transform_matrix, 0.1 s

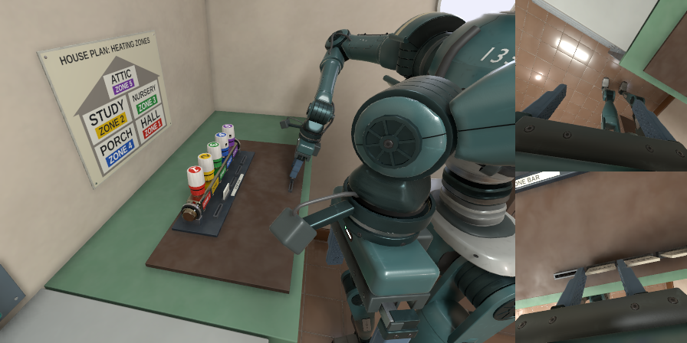R 313 -303 44, 26 -8 -96, -27 -96 0, 52. L 370 270 236, 0 0 -100, 0 -100 0, 110. Base. Camera 488 437 520, -6 -84 -54, -100 7 0
right matrix: 0.925 -0.273 0.263 0.313 -0.262 -0.962 -0.076 -0.303 0.274 0.002 -0.962 0.044; gripper: 0.052
left matrix: 1.000 0.000 0.000 0.370 0.000 -1.000 0.000 0.270 0.000 0.000 -1.000 0.236; gripper: 0.110
base: 0.000 0.000 0.000

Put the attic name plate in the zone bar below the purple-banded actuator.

right matrix: 0.925 -0.273 0.263 0.313 -0.262 -0.962 -0.076 -0.302 0.274 0.001 -0.962 0.044; gripper: 0.012
